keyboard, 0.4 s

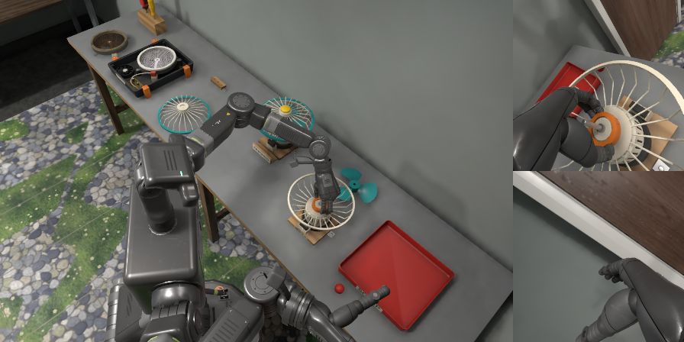R 225 621 160, 98 -12 16, 16 -2 -99, 96, tips 15 -12 123, 21 106 124, 4 106 125, -13 107 122, -28 104 102. L 245 1174 736, 1 100 1, -30 -1 95, 50, tips 16 -14 124, 24 -80 125, 7 -79 125, -10 -42 56, -22 -42 51. Base. Camera 1298, 1 80 60, 100 -1 0

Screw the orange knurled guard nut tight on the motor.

L> f1 s1 e4 z6 thumb 0 8 1 index 1 -7 1 middle 0 -7 1
